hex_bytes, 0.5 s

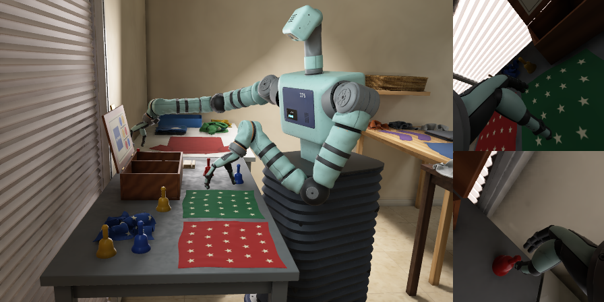R -406 379 1643, 0 100 0, -100 0 -8, 29, tips 13 19 104, 18 60 105, 4 60 105. L -8 397 1163, 0 100 0, 91 0 41, 81, tips 13 10 103, 18 -89 104, 3 -89 105. Base. Camera 478, 1 24 97, 100 -3 0

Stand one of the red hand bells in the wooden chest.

8007FA92E800800800A45800800800800800800800800800800800800800800800000800800800800800800800800800800800800
